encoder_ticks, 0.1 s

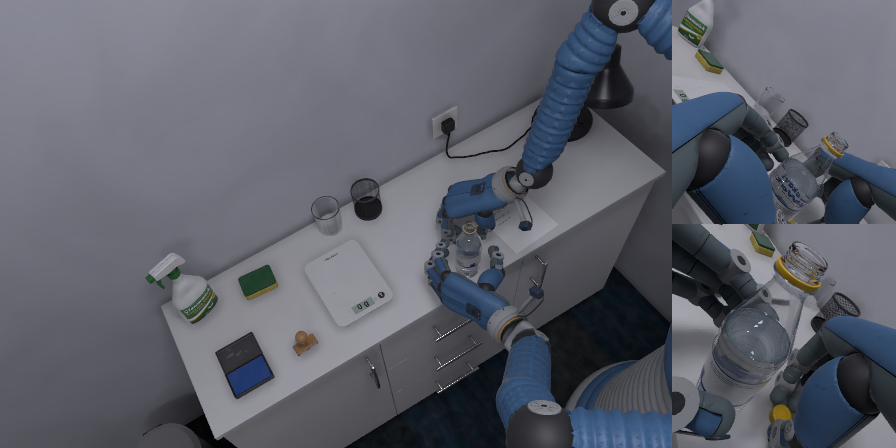R joints 119 11 10 111 17 31 -27, 675 -250 26, 0 0 -100, 100 0 0, 22, tips 26 51 198, 42 98 199, 11 100 199, -18 65 101. L joints 91 13 39 102 -35 52 39, 655 -152 108, 10 -93 -34, -99 -11 0, 94, tips 26 -15 198, 37 -135 200, 7 -135 199, -22 -136 194. Torso joints 326. Camera 570 609 1425, 28 -49 -83, -95 -28 -15
3397,2172,2167,3309,2246,2398,1737,22,26,51,198,42,98,199,11,100,199,-18,65,101,3085,2193,2495,3206,1650,2641,2488,94,26,-15,198,37,-135,200,7,-135,199,-22,-136,194,326

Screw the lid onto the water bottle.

3396,2172,2167,3309,2246,2399,1737,7,27,55,197,41,96,199,11,98,199,-19,65,97,3085,2194,2495,3206,1650,2640,2488,94,26,-14,198,37,-135,200,7,-135,200,-22,-136,194,326
